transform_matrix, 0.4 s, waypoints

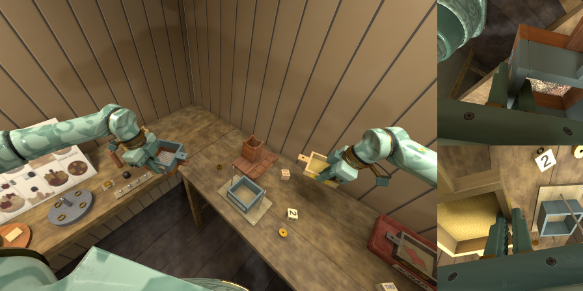R 517 -232 1053, 10 28 -95, -95 31 -1, 7. L 382 325 1066, 0 -31 -95, 100 0 0, 8. Base. Camera 103 23 1535, 68 19 -71, 28 -96 0
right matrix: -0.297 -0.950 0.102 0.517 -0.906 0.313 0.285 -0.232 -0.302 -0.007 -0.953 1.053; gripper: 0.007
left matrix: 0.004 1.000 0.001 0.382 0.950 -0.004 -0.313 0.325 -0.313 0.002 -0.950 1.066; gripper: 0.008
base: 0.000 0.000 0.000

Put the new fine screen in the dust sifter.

right matrix: -0.175 -0.983 0.060 0.464 -0.936 0.185 0.298 -0.097 -0.304 -0.003 -0.953 1.054; gripper: 0.000
left matrix: 0.005 1.000 0.003 0.382 0.950 -0.003 -0.314 0.325 -0.314 0.005 -0.950 1.067; gripper: 0.000
